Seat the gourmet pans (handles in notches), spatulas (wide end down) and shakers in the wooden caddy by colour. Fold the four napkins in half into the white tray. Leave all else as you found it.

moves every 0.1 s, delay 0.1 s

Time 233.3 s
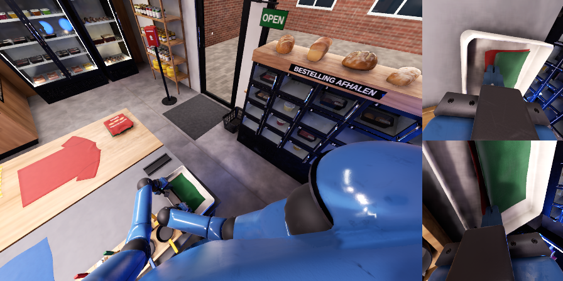C550 R468729307534588533564453561002e522651270 L433729343533589532564454562002e437650252

L499500500
hold
hold
R501500500500500500518 L500500500500500500518
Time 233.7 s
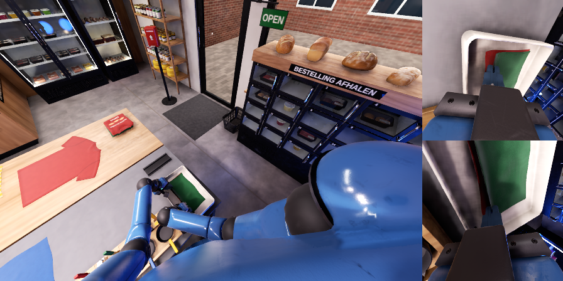C550 R468729307533588533564453561002e522651270 L433729343533589532564454562002e437650252

hold
hold
hold
hold
hold
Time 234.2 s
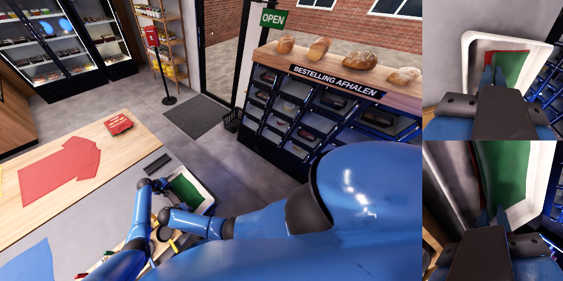C550 R468729307533588533564453561020e522651270 L433729343533589532564454562017e436650252

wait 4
R499500499
hold
hold
hold
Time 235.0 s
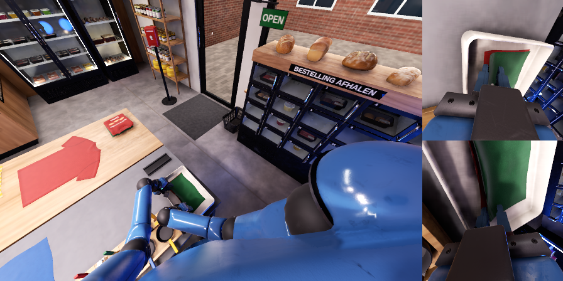C550 R468729307533588533564453561020e522651270 L433729343533589532564454562020e436650252

R498494498 L498494498
R496487496499500500500 L497487495
R494480494498499501500 L495480493499500501500
R494474493497499503504 L494474493498500502504
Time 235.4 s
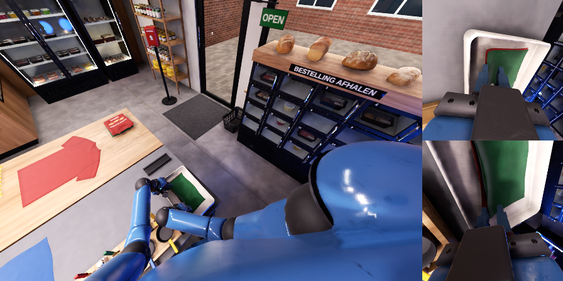C550 R467725306533589532564454562020e522651270 L432725341533589532564454562020e437650250

R497470496495500506500 L497471496495500505500
R501471500493500507509 L501471499492500508509
R504472504491500509500 L503470504491499509500
R506473507490499509506 L503472505490498509512
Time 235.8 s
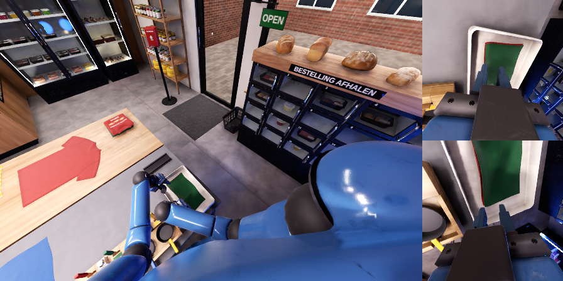C550 R466713305524594524567466566029e527653269 L431713340524594524567466566029e438651249

R506475511491496508500 L501476505490496508500
R504478515492492507507 L497479504492493507507
R504482518493490505500 L494481503493490506500
R504484519494488504507 L492483502493488505507
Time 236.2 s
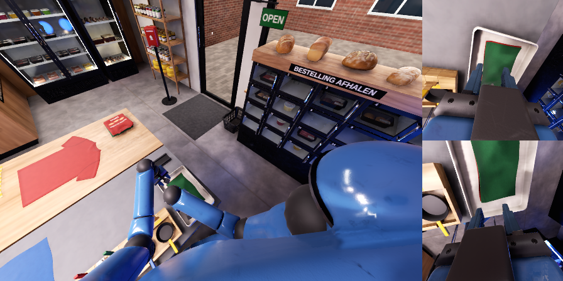C550 R468701311510599511563485577042e533654270 L430701342510599512563484576042e439648257

R504484521494487504500 L491485503494487504500
R505485522494487504507 L491486503494487504507
R505486522495487504500 L491486502494487504500
R503487522495486503500 L491487502495486503500
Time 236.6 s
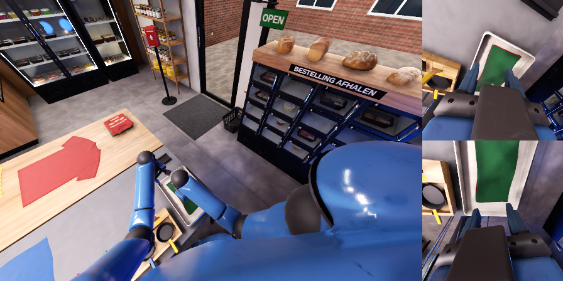C550 R470696319503600504549495587056e533653273 L426696343503600505549494587056e439647262

R500489523497486502500 L490489502497486502500
R498492524499486501500 L488492501498486501500
R497494525500485500500 L488494501499485500500
R496495526500485500500 L489495501500485500500
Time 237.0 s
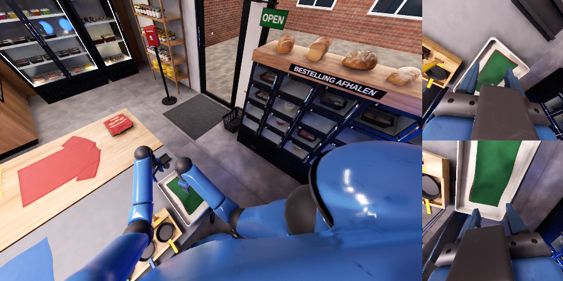C550 R469691330500600500529500596056e529652278 L421691344500600500529499596056e437644266

R495495527500485500500 L490495501500485500500
R494495527500485500500 L490494501500485500500
R493495527500485500500 L491495500500485500500
R493495527501485500500 L492495500500485500500
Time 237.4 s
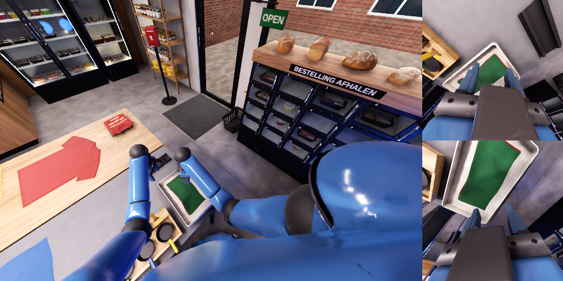C550 R467689342500600499506501600056e523649286 L417689344500600501506499600056e435643267

R492494527501485500500 L492495500500485500500
R491494526500485500500 L493495500500485500500
R491495524500486500500 L494495501500486500500
R493496521501488500500 L496496501500488500500
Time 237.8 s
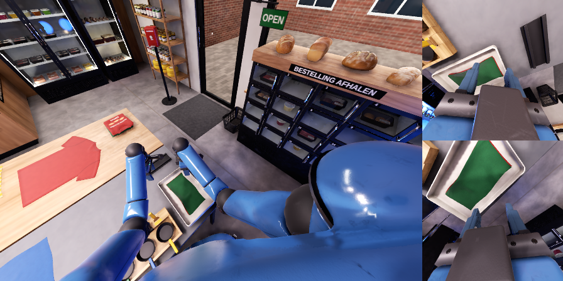C550 R463687353500600499483501598056e517644295 L414687344500600501483500599056e434643268

R495497515501492500500 L497497500500492500500
R497498509500495500500 L498498500500495500500
R499498504
R499499501 L500499499
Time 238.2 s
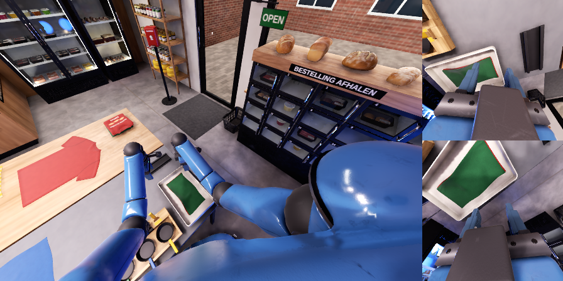C550 R461686359500600500472501596056e514641300 L412686345500600501472500596056e433642268

hold
hold
B500501500
B500503501
B499507503
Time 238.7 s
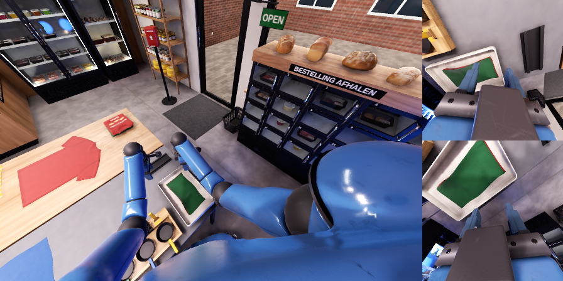C550 R461686359500600500472500596056e513641301 L412686344500600501472500596056e433642269

B498512505
B497518507
B497522508
R498499498 B497527510
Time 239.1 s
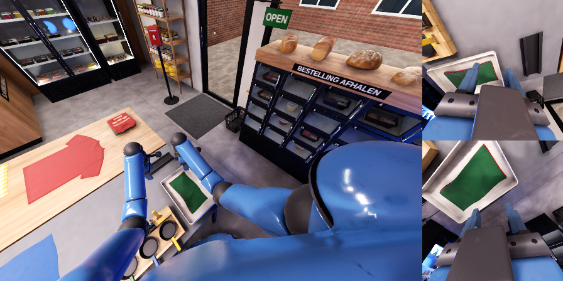C550 R461686359500600500472500596056e512641300 L412686344500600500472500596056e432642268

B496531512
B495535514
B494538515
B494542517
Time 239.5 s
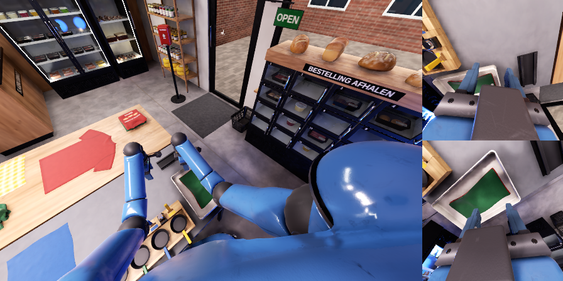C550 R461686359500600500472500596056e513641300 L412686344500600500472500596056e433642268

B493546518
B493549519
B492552520
B492554521
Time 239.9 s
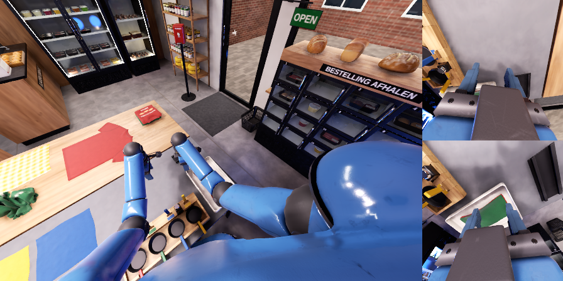C550 R461686359500600500472500596056e513641300 L412686344500600500472500596056e433642268

B492555522
B492556522
B491558523
B491559523
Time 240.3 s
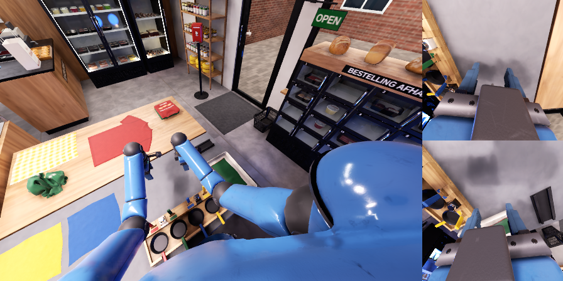C550 R461686359500600500472500596056e514641300 L412686344500600500472500596056e433642268

B491559523
B491558523
B491558523
B492556522
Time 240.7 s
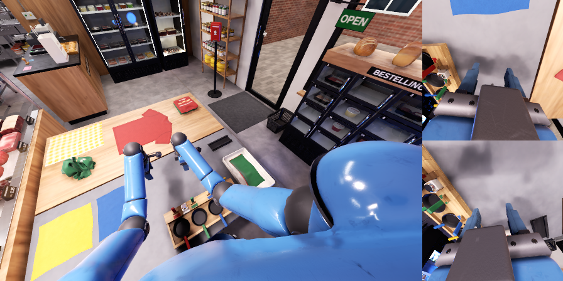C550 R461686359500600500472500596056e514641300 L413686345500600501472500596056e434642269

B492555521
B492553521
B492551520
B493548519
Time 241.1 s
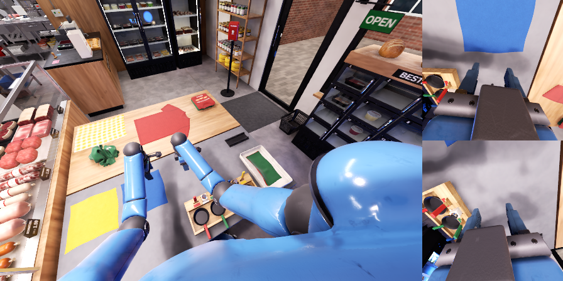C550 R461686359500600500472500596056e514641300 L413686344500600500472500596056e433642268

B494545518
B494541516
B495537514
B495534513
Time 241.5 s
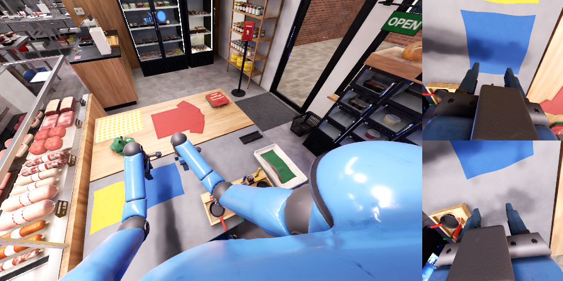C550 R461686359501600500472500596056e514641301 L413686345501600501472500596056e434642269

B496530512
B496525510
B497520508
B498516507
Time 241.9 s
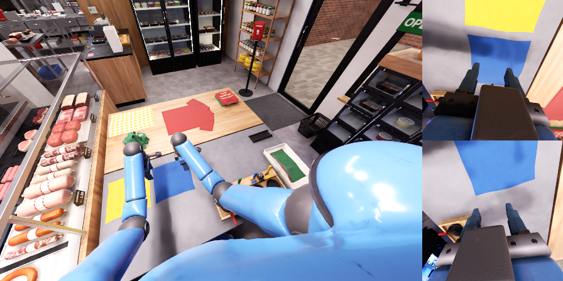C550 R461686359501600500472500596056e514641301 L413686345501600501472500596056e434642269

B499511505
B499506502
hold
hold
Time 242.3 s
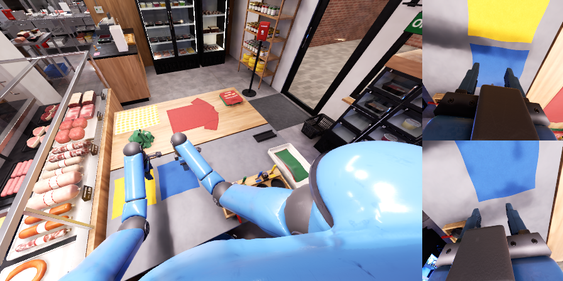C550 R461686359501600500472500596056e514641301 L413686345501600501472500596056e434642269

hold
hold
hold
hold
